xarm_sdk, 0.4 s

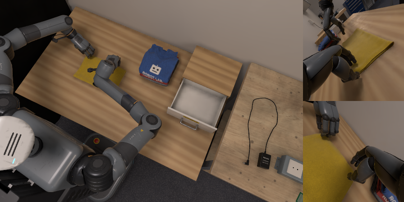R 554 114 81, -1 -1 -100, 91 42 -2, 31, tips 17 23 123, 26 70 124, 6 71 124, -15 71 121. L 559 326 39, -1 -6 -100, 2 100 -6, 30, tips 17 -23 123, 26 -70 124, 6 -70 124, -15 -70 121. Base. Camera 193 -369 1196, 26 16 -95, 52 -86 0
right.set_servo_cartesian([554.0, 114.2, 81.4, -179.1, 0.4, 115.0])
right.set_gripper_position(271)
right.move_thumb(17.1, 23.3, 123.4)
right.move_index(25.7, 70.3, 124.4)
right.move_middle(5.6, 70.6, 124.1)
right.move_ring(-14.7, 70.5, 120.7)
left.set_servo_cartesian([559.5, 326.0, 39.3, -176.7, -0.7, 178.6])
left.set_gripper_position(268)
left.move_thumb(17.1, -23.0, 123.4)
left.move_index(25.6, -69.6, 124.3)
left.move_middle(5.6, -69.9, 124.2)
left.move_ring(-14.6, -70.1, 121.2)
base.move(0.0, 0.0, 0.0)

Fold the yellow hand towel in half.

right.set_servo_cartesian([512.3, 152.3, 90.3, -178.3, 0.2, 131.3])
right.set_gripper_position(270)
right.move_thumb(17.0, 22.9, 123.4)
right.move_index(25.8, 70.3, 124.6)
right.move_middle(5.6, 70.9, 124.5)
right.move_ring(-15.1, 70.6, 120.7)
left.set_servo_cartesian([559.5, 327.8, 40.8, -176.6, -0.7, 179.9])
left.set_gripper_position(267)
left.move_thumb(17.1, -22.7, 123.4)
left.move_index(25.9, -70.1, 124.3)
left.move_ring(-14.3, -70.7, 120.6)
